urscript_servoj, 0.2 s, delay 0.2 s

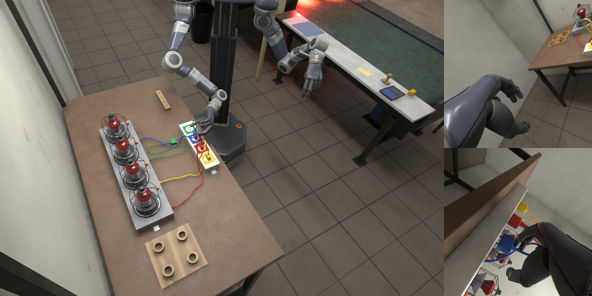R joints 2 59 -116 65 -13 -90 38, 591 -90 92, 56 -82 -14, 82 57 -3, 42, tips 15 18 124, 24 75 125, 6 75 125, -10 40 63, -22 40 57. L joints 80 40 -35 107 62 -86 -24, 452 429 277, 34 -5 -94, -93 14 -34, 42, tips 15 -18 125, 24 -75 125, 6 -75 125, -10 -40 66, -21 -39 60. Torso joints 626. Base. Camera 1517 52 1117, -63 0 -78, -7 100 6
servoj([0.0400, 1.0355, -2.0260, 1.1379, -0.2207, -1.5760, 0.6623]) # right
rq_move(143) # right
set_thumb([0.015, 0.018, 0.124]) # right
set_index([0.024, 0.075, 0.125]) # right
set_middle([0.006, 0.075, 0.125]) # right
set_ring([-0.010, 0.040, 0.063]) # right
set_little([-0.022, 0.040, 0.057]) # right
servoj([1.3982, 0.6944, -0.6068, 1.8654, 1.0790, -1.5012, -0.4211]) # left
rq_move(143) # left
set_thumb([0.015, -0.018, 0.125]) # left
set_index([0.024, -0.075, 0.125]) # left
set_middle([0.006, -0.075, 0.125]) # left
set_ring([-0.010, -0.040, 0.066]) # left
set_little([-0.021, -0.039, 0.060]) # left
set_torso([0.626])
set_base([0.000, 0.000, 0.0000])

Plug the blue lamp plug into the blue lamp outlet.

servoj([0.0318, 0.9889, -2.0405, 1.0861, -0.2428, -1.5587, 0.6998]) # right
set_thumb([0.014, 0.018, 0.124]) # right
set_middle([0.006, 0.076, 0.125]) # right
set_ring([-0.010, 0.040, 0.065]) # right
set_little([-0.022, 0.040, 0.058]) # right
servoj([1.3927, 0.6967, -0.6098, 1.8626, 1.0738, -1.4978, -0.4174]) # left
